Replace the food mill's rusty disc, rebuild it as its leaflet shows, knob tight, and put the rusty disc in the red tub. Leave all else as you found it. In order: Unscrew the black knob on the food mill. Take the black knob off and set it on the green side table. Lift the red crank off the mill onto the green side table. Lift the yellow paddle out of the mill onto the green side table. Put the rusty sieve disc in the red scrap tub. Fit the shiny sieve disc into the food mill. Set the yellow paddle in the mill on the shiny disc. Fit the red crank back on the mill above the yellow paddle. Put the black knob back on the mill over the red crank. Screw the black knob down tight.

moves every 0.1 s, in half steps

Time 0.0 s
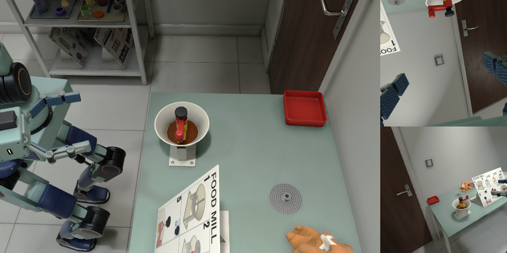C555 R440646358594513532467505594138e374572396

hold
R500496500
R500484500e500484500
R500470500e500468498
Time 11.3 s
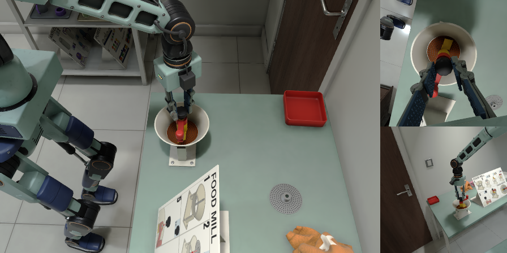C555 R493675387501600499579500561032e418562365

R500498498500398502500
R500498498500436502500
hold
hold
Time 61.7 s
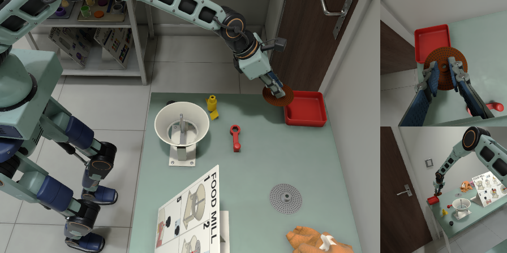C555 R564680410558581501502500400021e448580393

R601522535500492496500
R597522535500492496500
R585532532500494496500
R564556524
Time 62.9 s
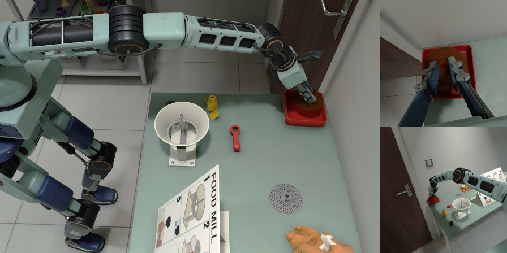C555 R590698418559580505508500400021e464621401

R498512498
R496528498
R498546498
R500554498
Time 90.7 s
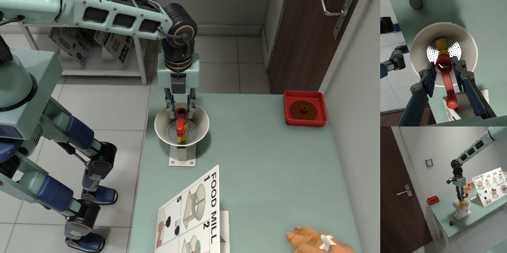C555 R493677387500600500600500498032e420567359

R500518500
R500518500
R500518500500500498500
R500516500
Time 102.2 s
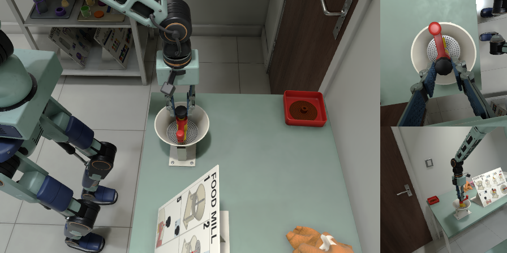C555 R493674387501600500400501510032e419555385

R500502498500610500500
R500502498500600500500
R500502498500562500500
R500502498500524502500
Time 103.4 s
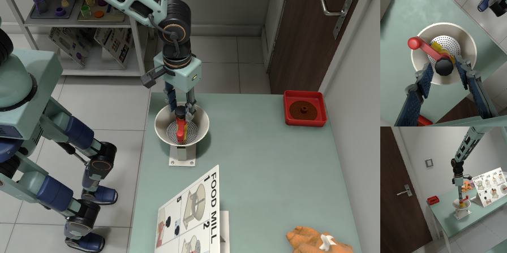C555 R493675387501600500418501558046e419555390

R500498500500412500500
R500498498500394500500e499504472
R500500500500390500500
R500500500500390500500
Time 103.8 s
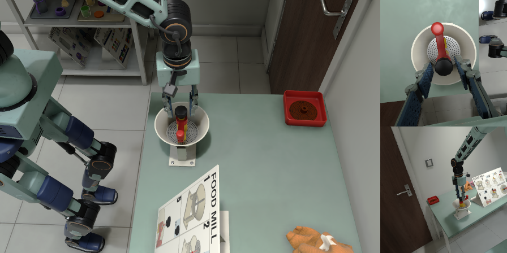C555 R493674387501600500401501483046e418555385

R500500502500390500500
R500500500500388500500e499508468
R500500500500392500500
R502500500500390500500
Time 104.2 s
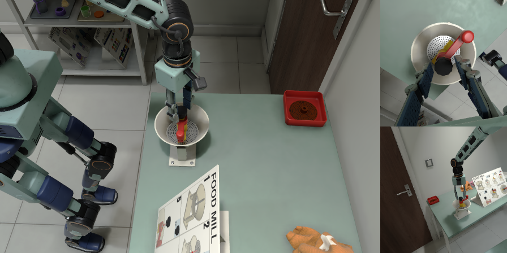C555 R493674387501600500447500415046e418557379

R502500500500390500500
R500500500500392500500e499514464
R500502500500388500500
R500502500500388500500
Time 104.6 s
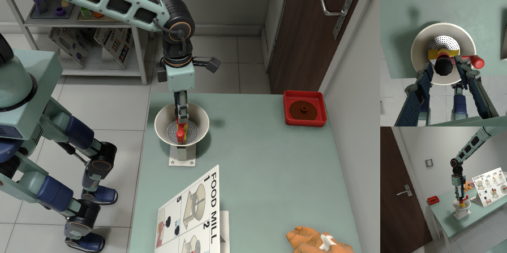C555 R493674387501600499527499404046e418559371

R500500500500392500500
R500500500500390500500e502520460
R498500500500388502500
R500502500500388500500
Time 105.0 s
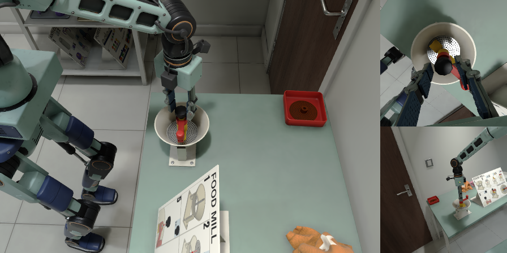C555 R493674387501600499590499456046e418563363

R500502500500392500500
R500500500500392500500e502528458
R500500500500390500500
R500500500500390500500
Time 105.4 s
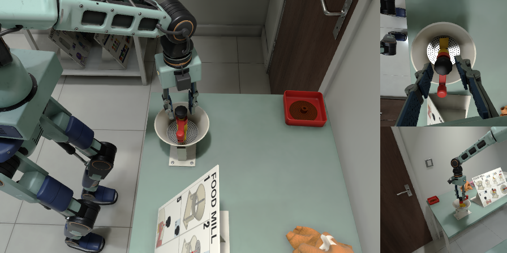C555 R493674387501600500593499537046e418569355

R500500500500390500500
R500500500500392502500e505536462
R498500500500400502500
R500502500500436500500
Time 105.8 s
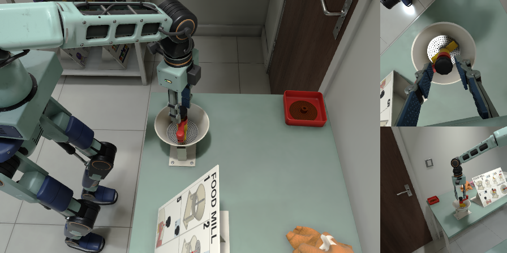C555 R493674387501600500542500591046e419576347

hold
hold
R500500500500500500460
R500500500500500500460
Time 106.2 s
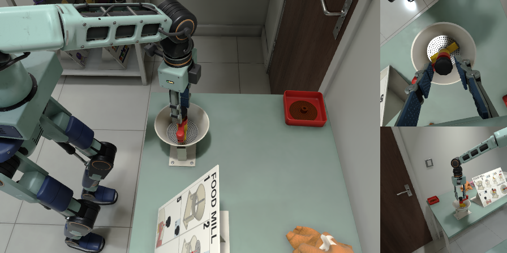C555 R493675387501600499538500593042e420577346

R500500500500500500460
R500500500500500500463
hold
hold
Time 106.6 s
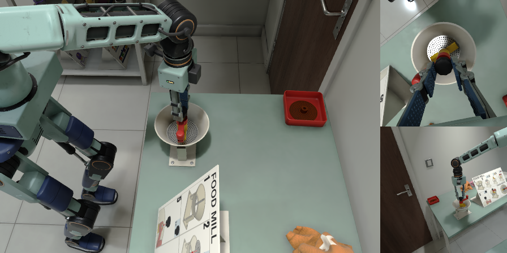C555 R493675387501600499538500593032e419577346

R500500500500508500500
R500500500500548500500
R500500500500588500500e498474526
R500500500500606500500
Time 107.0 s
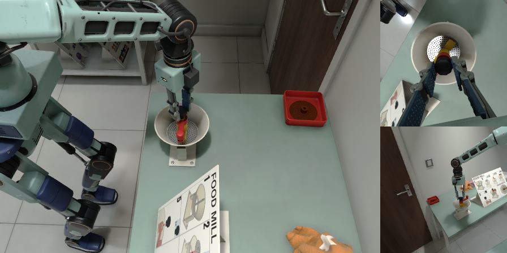C555 R493675387501600500574500567032e419574349

R500500500500610500500
R500500500500610500500e497470536
R500500500500610500500
R500500500500610500500
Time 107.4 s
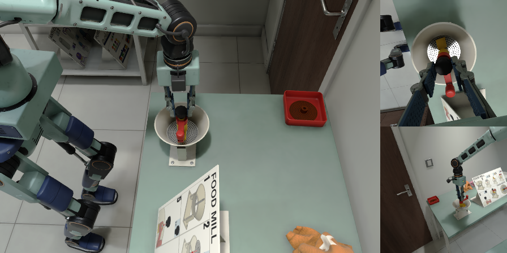C555 R493675387501600500600499491032e418567357

R500500500498612500500e499474538
R502500500498612500500
R502500500500610500500
R502500500500612500500
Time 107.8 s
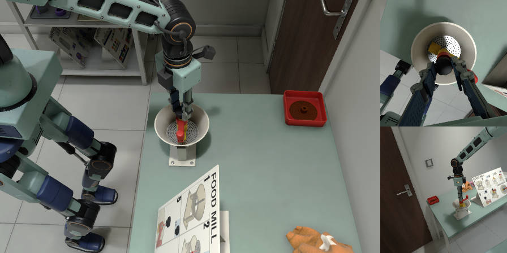C555 R493675387501600500559500419032e418562366

R502500500498608500500
R502500500498610500500e499486532
R502500500500610500500
R502500500500608500500
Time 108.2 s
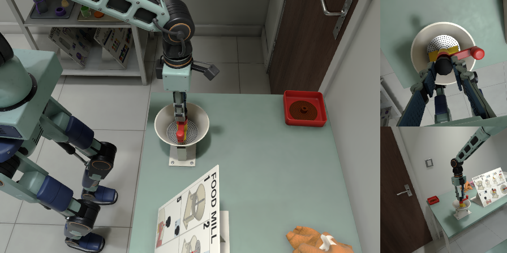C555 R493675387501600500480500402032e418559373

R502500500498610500500
R502500498498610500500
R502500498500610500500
R500500498498608500500e500494524
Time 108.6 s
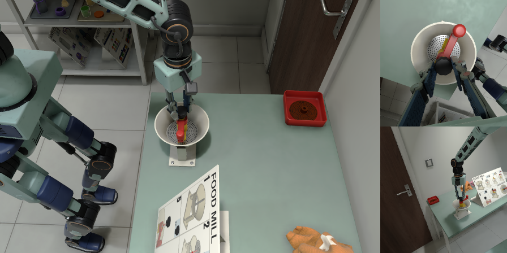C555 R493675387501600500414501449032e419556381

R500500498498608500500
R500500498500612500500
R500500498500610502500
R500500498500610502500
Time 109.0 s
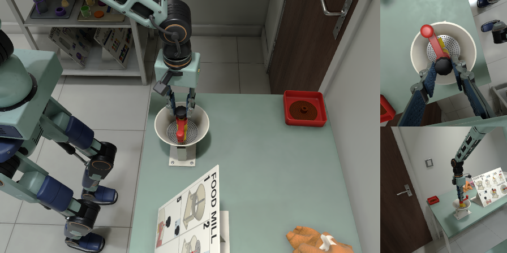C555 R493675387501600500404501529032e419555386

R500500498498604502500
R500500498498564502500
hold
R500500498500502500500
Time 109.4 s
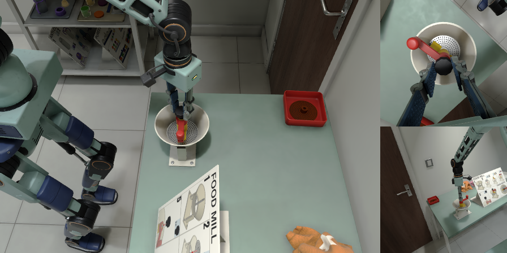C555 R493675387501600499423501563032e419555390

hold
R500500498500500500514
hold
hold
hold
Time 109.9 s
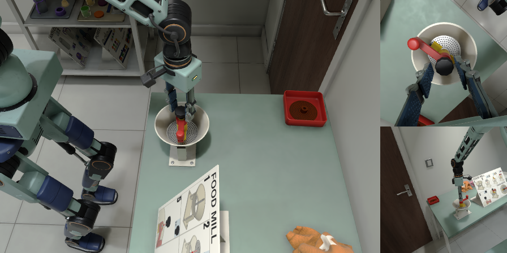C555 R493675387501600499423501564046e419555390

R498500502500492500500
R498500500500454500500e498502482
R500500500500412500500
R500500500500392500500
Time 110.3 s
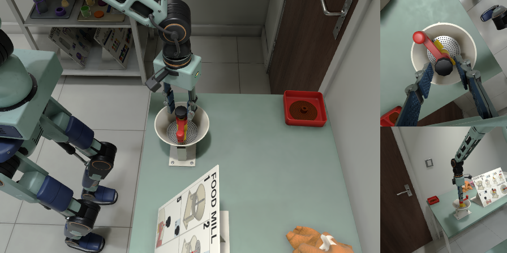C555 R493675387501600499406501534046e419555387

R500500502500390500500
R500500500500390500500
R500500500500390500500
R502500500500390500500e501508466
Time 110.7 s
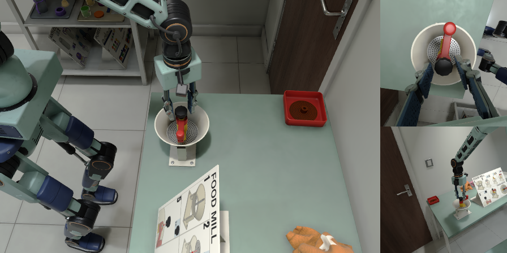C555 R493675387501600499412501453046e418556382

R500500500500390500500
R500500498500392500500
R500500502500392500500
R500500502500392502500e501514464
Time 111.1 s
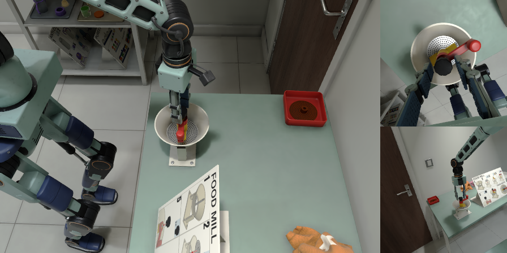C555 R493674387501600500475500403046e418557376

R500502500500388502500
R502502498500388500500
R500500500500390500500
R500500500500390500500
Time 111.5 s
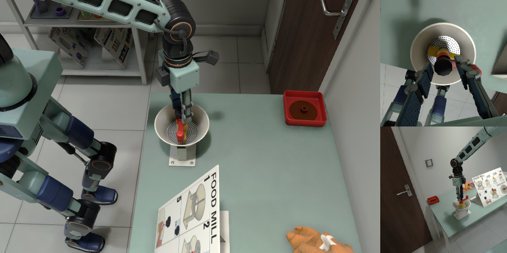C555 R493675387501600499555499417046e418561368

R500500500500390500500e500522458
R500502500500390500500
R500500500500390500500
R500500500500390500500
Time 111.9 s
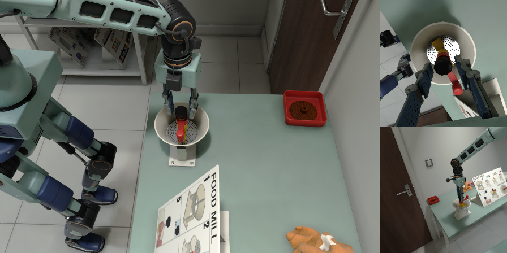C555 R493675387501600499599499485046e418566359

R500500500500390502500e504532458
R500502500500390502500
R500500500500390500500
R498500502500390500500
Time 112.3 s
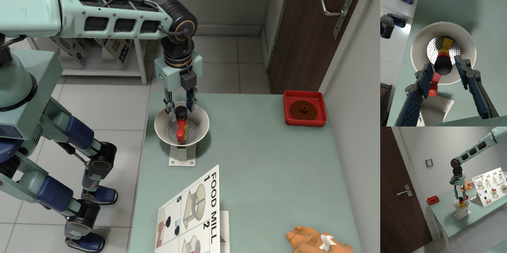C555 R493675387501600499577500563046e419572351

R498500502500398500500e503536464
R500500500502438500500
R500500498502478500500
R500500500
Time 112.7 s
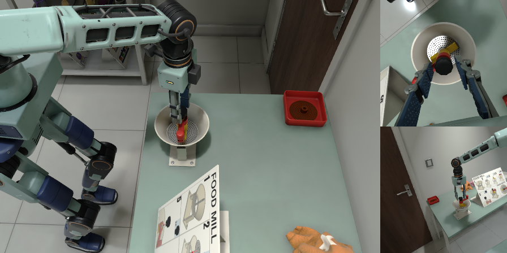C555 R493675387501600500538500593046e419577346

R500502502500500500460
R500502500500502500460
R500500500500502500460
R500498500500500500464
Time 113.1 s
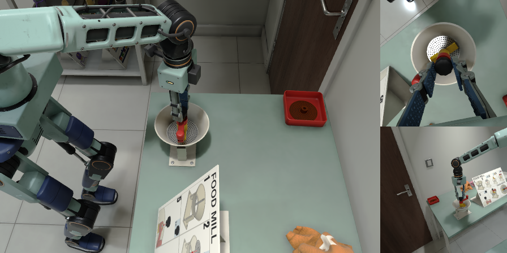C555 R493675387501600500538500592033e419577346

hold
hold
R500498500500508500500
R500500500500546500500
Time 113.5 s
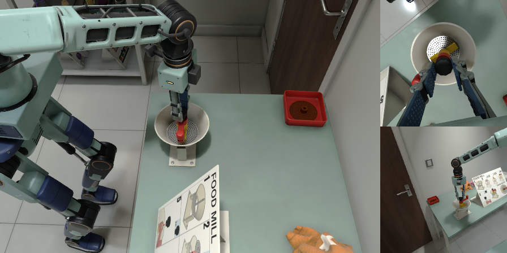C555 R493675387501600500540500592032e419577346

R500500500500588500500
R500500500500608500500
R500500500500608500500e499470536
R500500500500610500500
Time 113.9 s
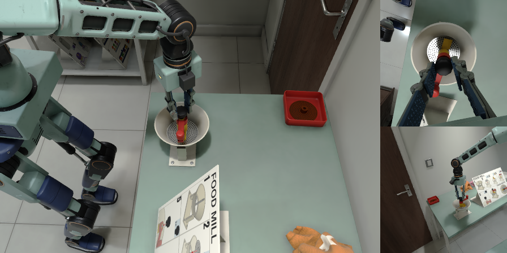C555 R493675387501600500591499542032e419570353

R500500500500612500500
R502500500498612502500e501474538
R502500500498610502500
R500500500500610500500
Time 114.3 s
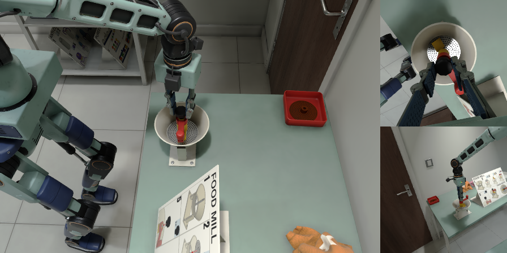C555 R493675387501600500592499460032e418564362

R500500500500610500500
R500500500500610500500
R500500500500612500500e501484532
R502500500500612500500
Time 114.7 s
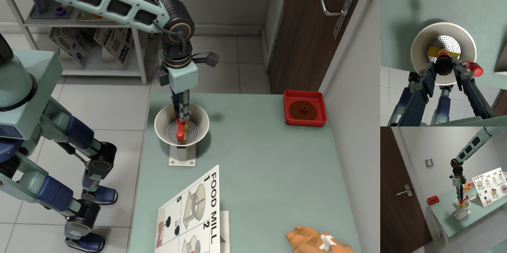C555 R493675387501600500531499405032e418560370

R502500500500610500500
R500500500500608500500
R500500500500610500500
R500500500500610500500e502494526
